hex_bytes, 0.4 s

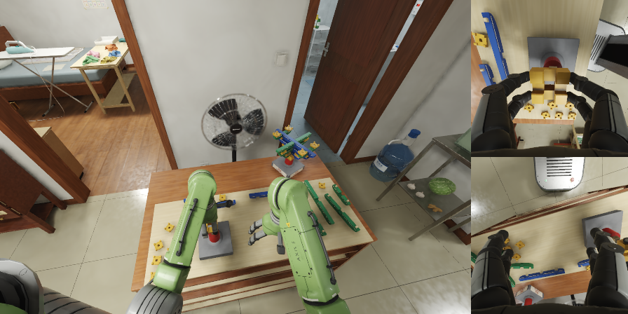R 124 631 254, 0 100 0, -100 0 8, 126, tips 18 -74 147, 18 74 147, -18 74 147, -18 -74 147. L -100 697 337, -1 100 1, 18 1 -98, 54, tips 18 35 146, 18 -35 146, -18 -35 146, -18 35 146. Base. Head 5 45. Camera 1681, 0 70 71, 100 0 0

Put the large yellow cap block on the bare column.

80080080080080080000080080080080080080080080080080080080086E84A8227FE80080CAFC800800800800800800800800800800800800800800800800800
